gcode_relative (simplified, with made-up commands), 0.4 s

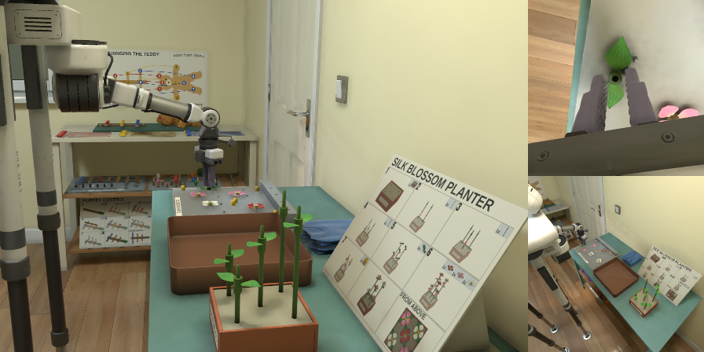R 575 450 35, 1 0 -100, 46 -89 0, 20. Base. Camera 434 -1248 466, 19 95 -23, 98 -19 2

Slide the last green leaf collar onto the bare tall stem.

G91 G1 X-0.2 Y0.2 Z-8.2 A0.0 B0.0 C0.0 S7.2
